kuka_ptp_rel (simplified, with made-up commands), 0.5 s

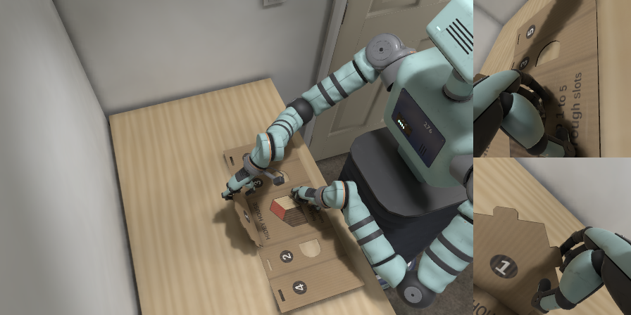R joints 54 14 -27 91 55 -116 85, 568 -47 113, -6 9 -99, 100 -4 -6, 21, tips 14 19 91, 13 68 92, 5 37 62. L joints 40 29 -60 118 51 -84 54, 361 -17 1, 0 0 -100, -63 78 0, 28, tips 13 -11 91, 13 -68 91, 5 -36 62. Torso joints 253. Base. Camera 734 446 1080, -17 -54 -83, -95 31 -1

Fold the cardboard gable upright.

R: PTP_REL {A1 -4.70, A2 0.38, A3 -0.73, A4 10.31, A5 -0.77, A6 -4.22, A7 3.12}
R: GRIP(19.0)
R: SET_thumb({thumb_x 0.1, thumb_y 1.0, thumb_z 0.0})
L: PTP_REL {A1 0.02, A2 0.02, A3 0.01, A4 -0.05, A5 0.04, A6 0.05, A7 -0.05}
L: GRIP(32.3)
L: SET_thumb({thumb_x -0.6, thumb_y 1.1, thumb_z -0.6})
L: SET_index({index_x -0.5, index_y -1.0, index_z 0.0})
